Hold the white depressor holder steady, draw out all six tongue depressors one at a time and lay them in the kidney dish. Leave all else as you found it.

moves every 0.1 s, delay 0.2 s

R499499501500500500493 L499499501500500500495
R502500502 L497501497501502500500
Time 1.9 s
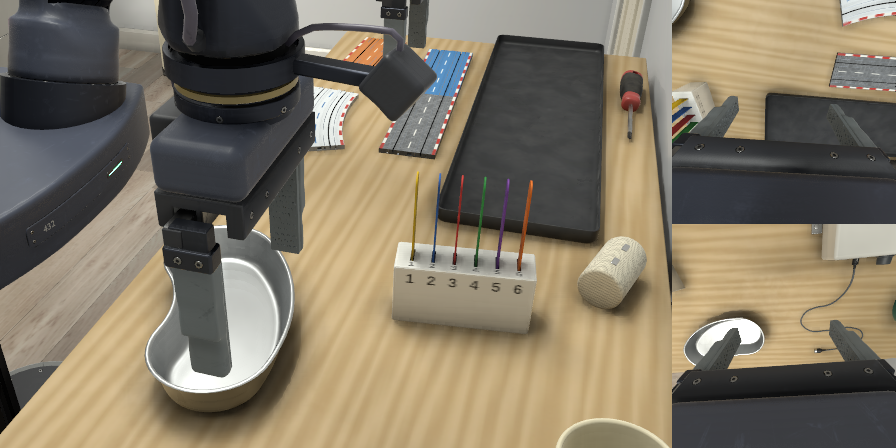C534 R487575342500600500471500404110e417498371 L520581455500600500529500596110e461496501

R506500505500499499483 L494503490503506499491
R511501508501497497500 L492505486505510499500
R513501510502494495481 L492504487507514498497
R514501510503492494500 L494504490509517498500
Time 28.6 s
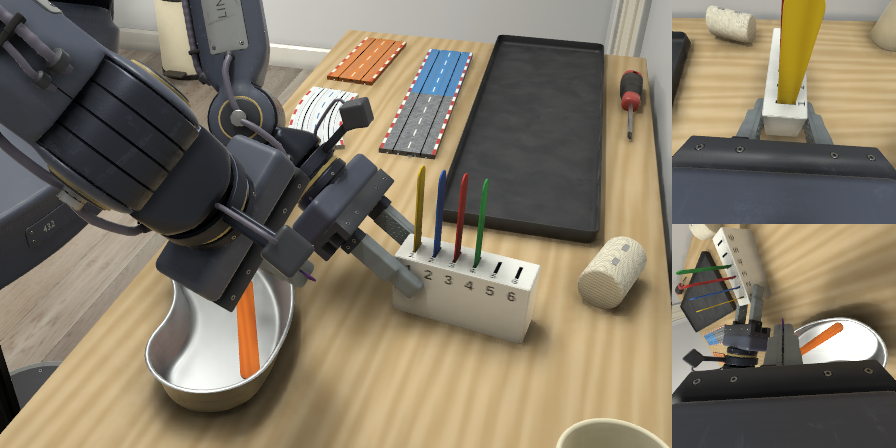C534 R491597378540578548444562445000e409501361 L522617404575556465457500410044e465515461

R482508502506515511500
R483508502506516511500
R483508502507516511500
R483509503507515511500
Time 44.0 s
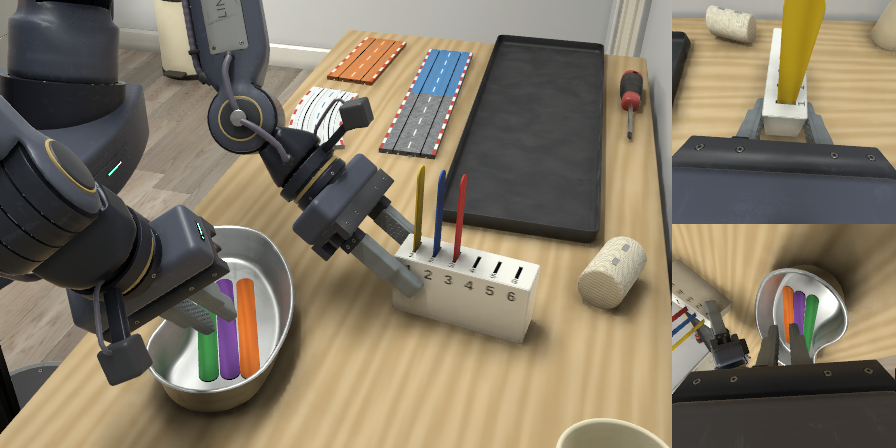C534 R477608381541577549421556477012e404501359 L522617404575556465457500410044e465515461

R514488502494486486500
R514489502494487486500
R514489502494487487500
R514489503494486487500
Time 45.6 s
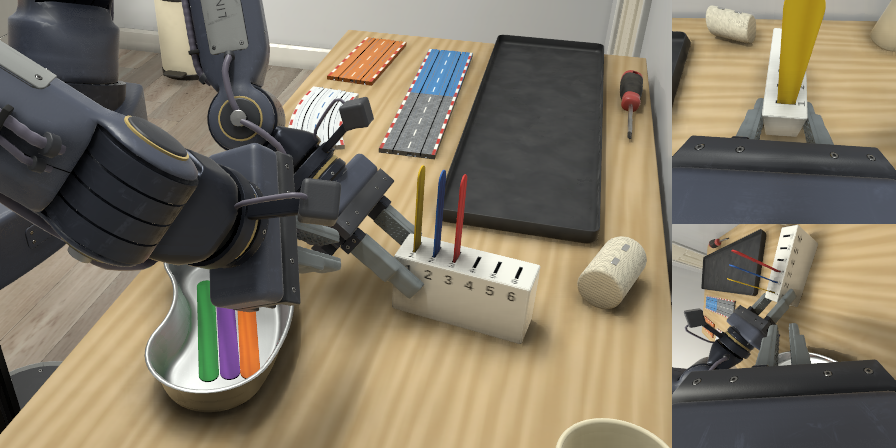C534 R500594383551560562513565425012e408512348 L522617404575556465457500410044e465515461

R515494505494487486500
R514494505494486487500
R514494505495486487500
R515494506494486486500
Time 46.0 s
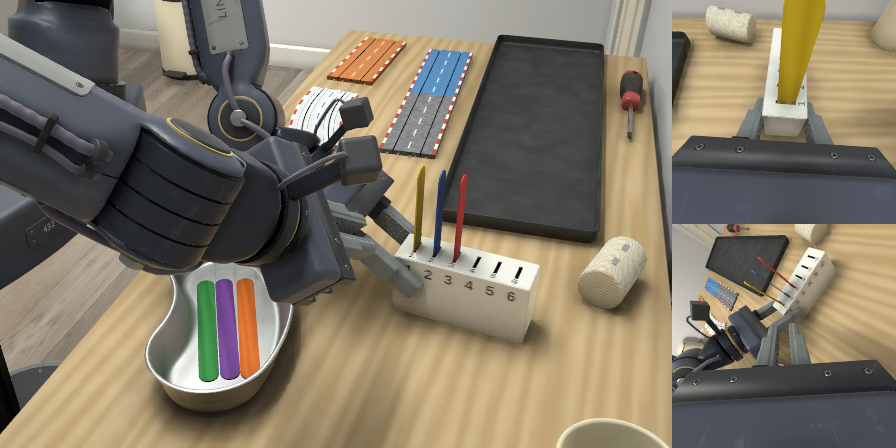C534 R507591385549556566539554425012e411518345 L522617404575556465457500410044e465515461

R514495506494487486500
R514494507494487486500
R514495507494487487500
R513496508494487487500
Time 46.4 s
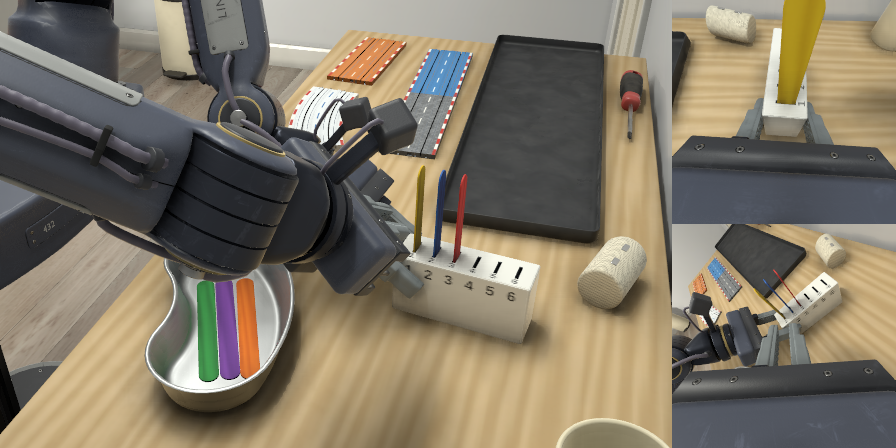C534 R513589386546553571562538432012e416524343 L522617404575556465457500410044e465515461

R513496508494486486500
R513497508494486486500
R514497510495487487500
R515498512495488488500
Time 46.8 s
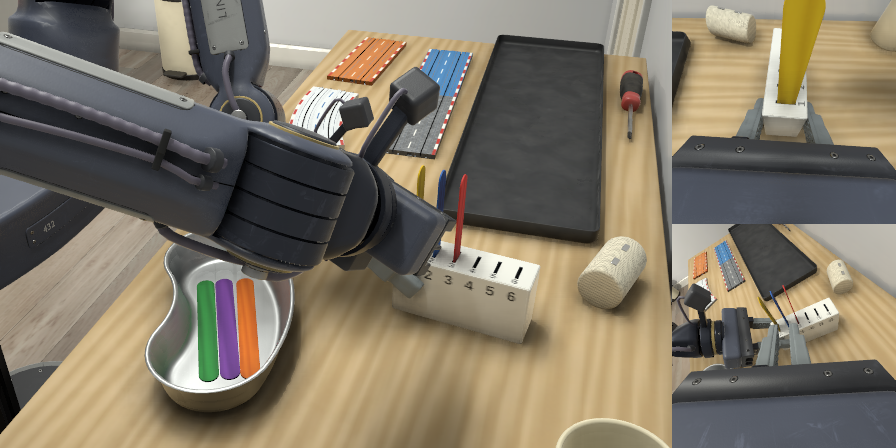C534 R520588389541551576582516445012e422529343 L522617404575556465457500410044e465515461

R514498515496490490500
R512499516497494493500
R507499512
R502499506499499499500
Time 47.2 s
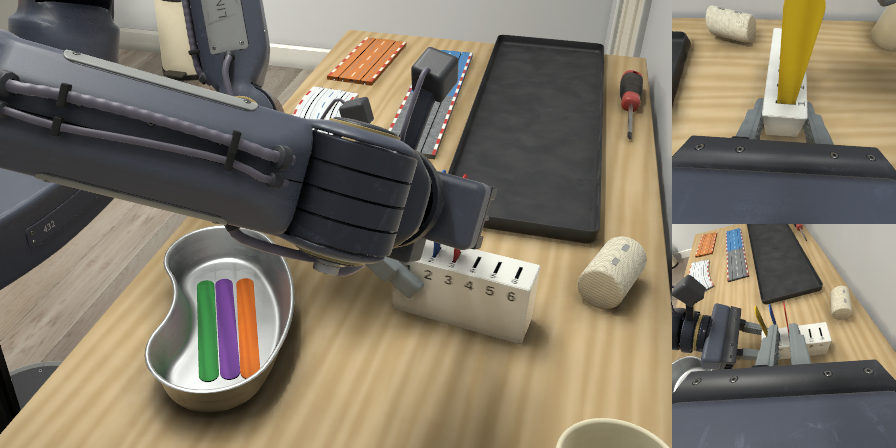C534 R525588394537550579590502457012e429534345 L522617404575556465457500410044e465515461

hold
R499500500
R500500501
R503504507
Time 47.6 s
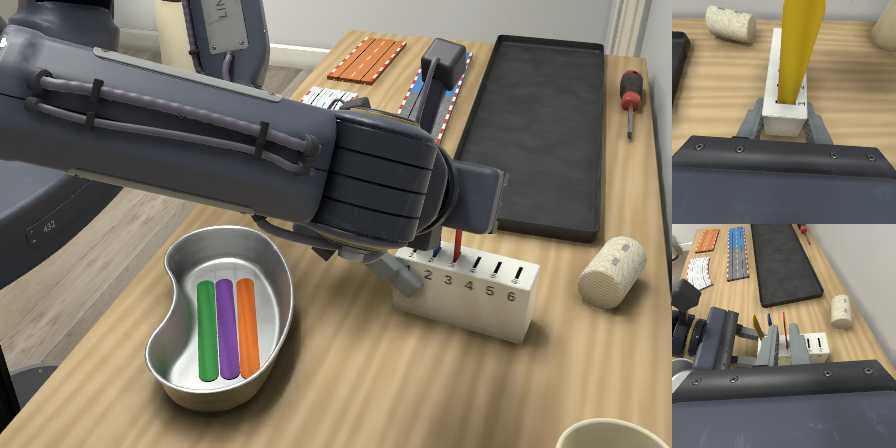C534 R526588396537550579591500458012e430534345 L522617404575556465457500410044e465515461

R505507513
R506508514
R504506511
R502503508
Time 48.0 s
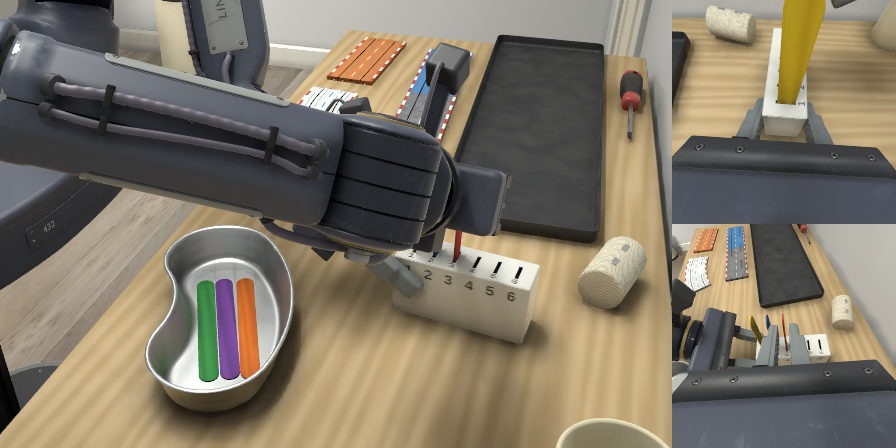C534 R528590398537550579591500458012e433536346 L522617404575556465457500410044e465515461

R500501504
R500499502
hold
R499499502500500500488
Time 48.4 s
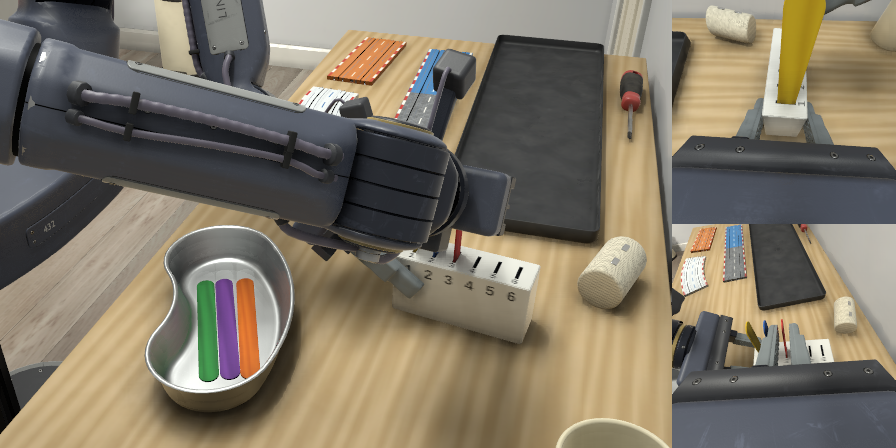C534 R529591401537550579591500458012e434537347 L522617404575556465457500410044e465515461

hold
R499499501
hold
hold
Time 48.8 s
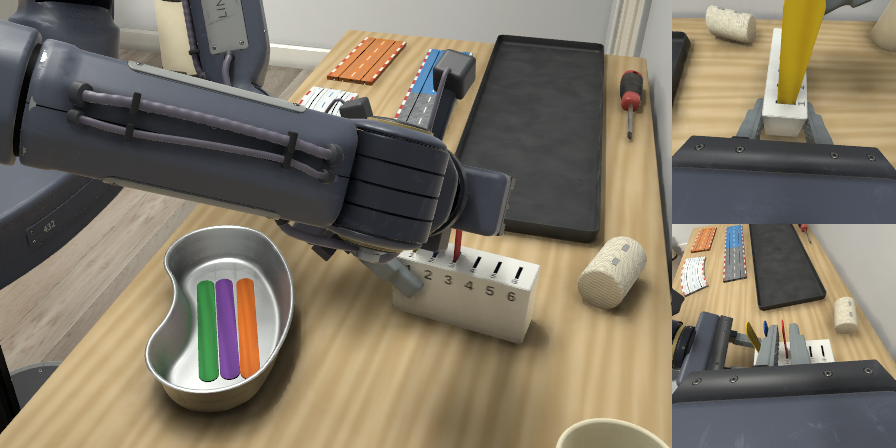C534 R529591401537550579591500458008e434537347 L522617404575556465457500410044e465515461

hold
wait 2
R500491501
R500481501
R499468501
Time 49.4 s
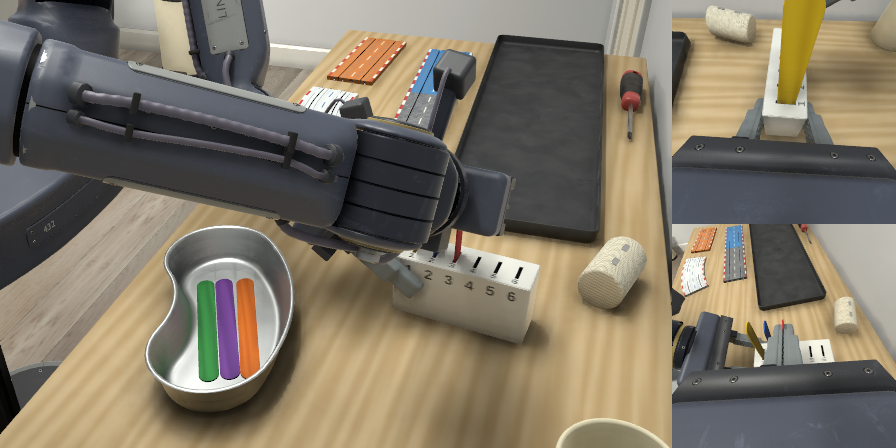C534 R529591401536550579591500458000e434536347 L522617404575556465457500410044e465515461

R498463499
R491464489
R484473478500501500500
R476490471501504504500
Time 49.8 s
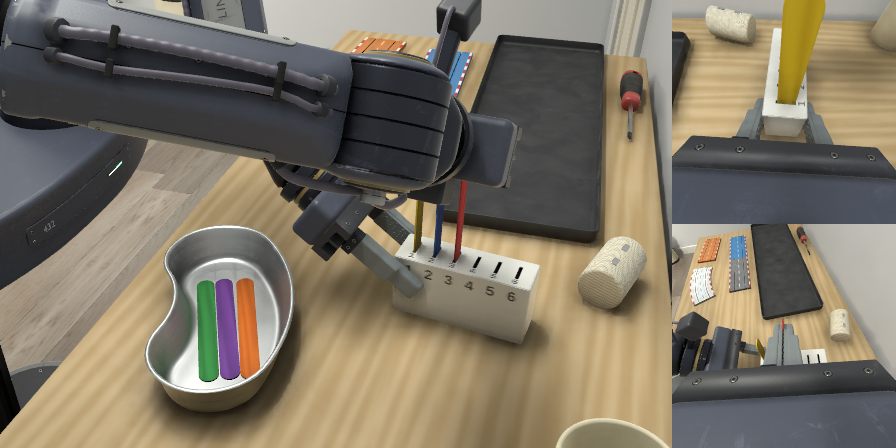C534 R528577399537550579591500458000e430529348 L522617404575556465457500410044e465515461

R473504474502507508500
R478510481503510511500
R485508488503513513500
R488507493504514514500
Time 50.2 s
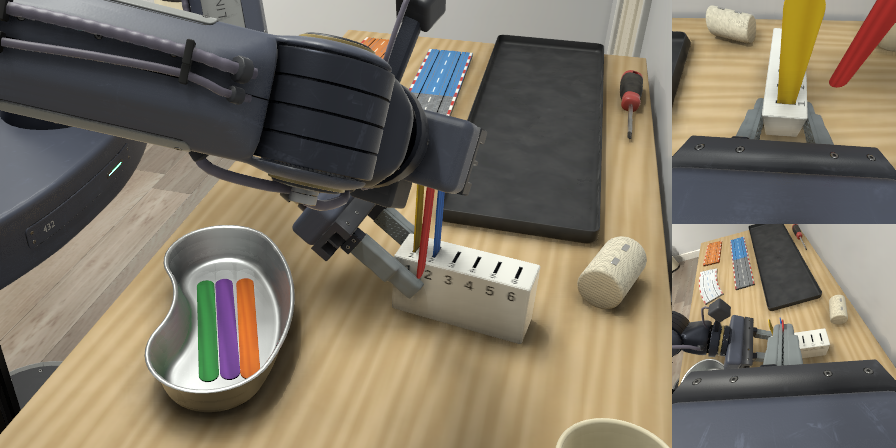C534 R518576389539551576586509450000e420524344 L522617404575556465457500410044e465515461

R489507494504514514500
R488508494504515514500
R488507494504515514500
R488507495504515514500
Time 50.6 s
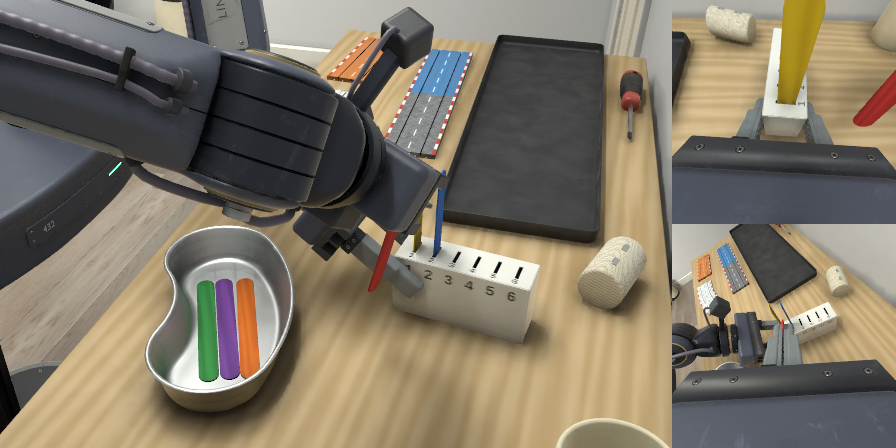C534 R514580385544555571570528435000e415519345 L522617404575556465457500410044e465515461

R489507496504514513500
R488507496504515513500
R488508496505515514500
R488508497505515513500
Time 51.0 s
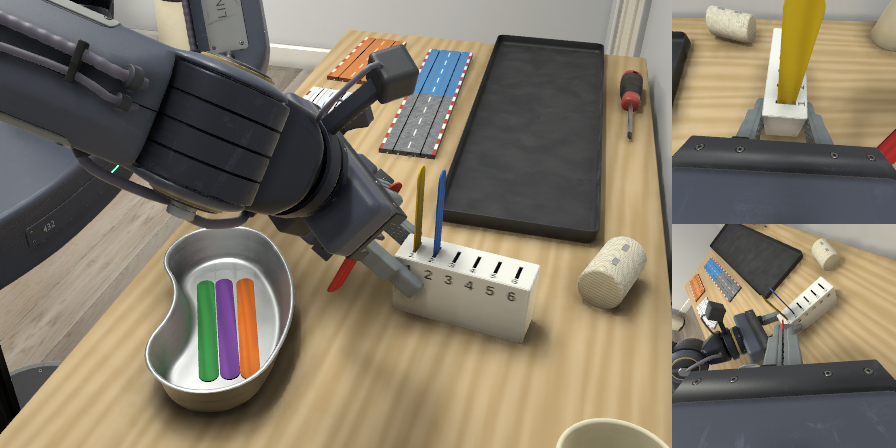C534 R509583383547559565548544424000e411514348 L522617404575556465457500410044e465515461

R488508497504515513500
R487508498505515513500
R487508498505515513500
R487508498505515513500
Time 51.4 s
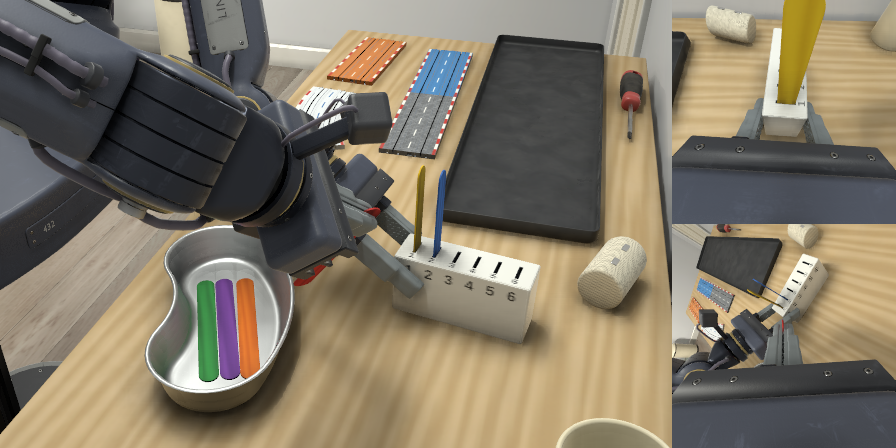C534 R504587381549564559518558421000e408509351 L522617404575556465457500410044e465515461

R488507499505515513500
R488508499506515513500
R487509499506515513500
R487509499506515512500
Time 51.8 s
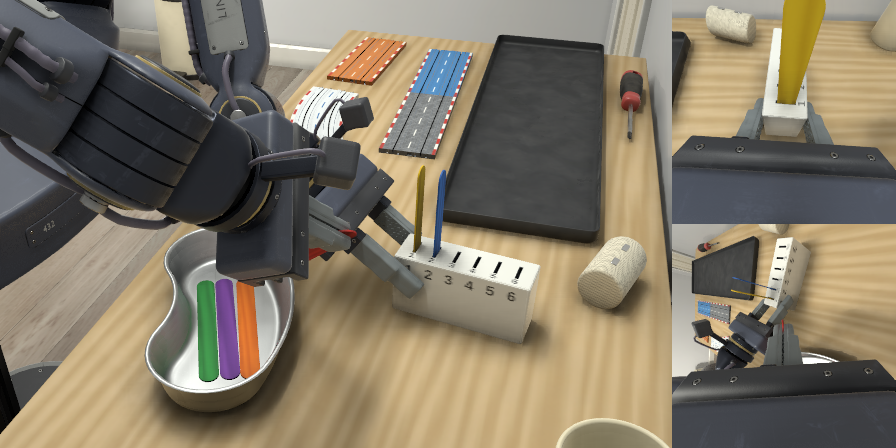C534 R500590380549568554493565424000e406505354 L522617404575556465457500410044e465515461

R487508500505515512500
R487508501506514513500
R487508501506515513500
R486509501506515513500
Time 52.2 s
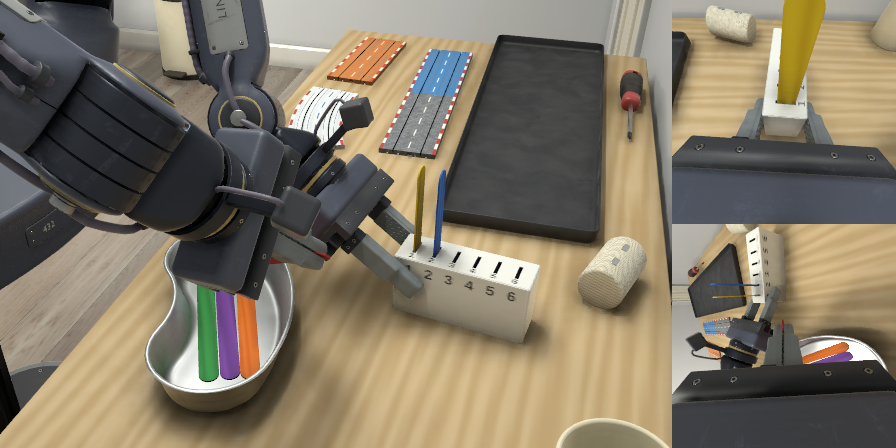C534 R495594380548572550466567435000e405502357 L522617404575556465457500410044e465515461

R487508502506515512500
R487508502507515512500
R487508501507515513500
R487508501507514513500
